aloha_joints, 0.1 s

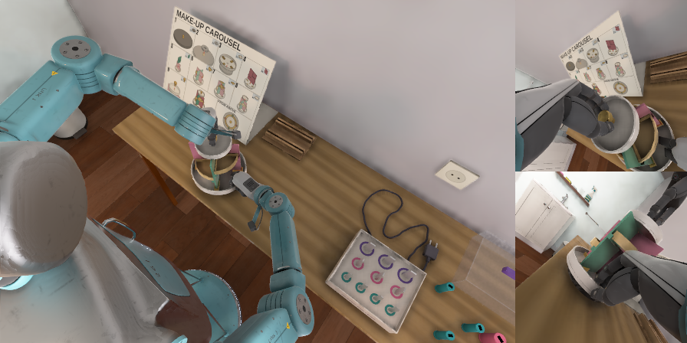R joints 39 12 -59 63 103 -38 -80, 456 66 45, 8 46 -88, 14 87 47, 1, tips 15 36 124, 23 52 125, 7 52 124. L joints 92 29 -100 110 55 -103 128, 471 155 229, 0 -1 -100, -69 -72 0, 22, tips 15 -28 125, 24 -64 125, 7 -66 126. Torso joints 390. Base. Camera 172 -249 923, 37 29 -88, 63 -78 1
[1.604, 0.499, -1.750, 1.928, 0.964, -1.800, 2.233, 0.23, 0.015, -0.028, 0.125, 0.024, -0.064, 0.125, 0.007, -0.066, 0.126, 0.689, 0.216, -1.030, 1.098, 1.804, -0.669, -1.388, 0.01, 0.015, 0.036, 0.124, 0.023, 0.052, 0.125, 0.007, 0.052, 0.124, 0.390, 0.000, 0.000, 0.000]

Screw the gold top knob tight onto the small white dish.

[1.645, 0.635, -1.809, 2.067, 0.840, -1.554, 1.912, 0.06, 0.016, -0.040, 0.121, 0.023, -0.060, 0.123, 0.006, -0.059, 0.122, 0.688, 0.217, -1.029, 1.101, 1.805, -0.668, -1.387, 0.00, 0.015, 0.047, 0.121, 0.023, 0.049, 0.124, 0.006, 0.044, 0.120, 0.390, 0.000, 0.000, 0.000]
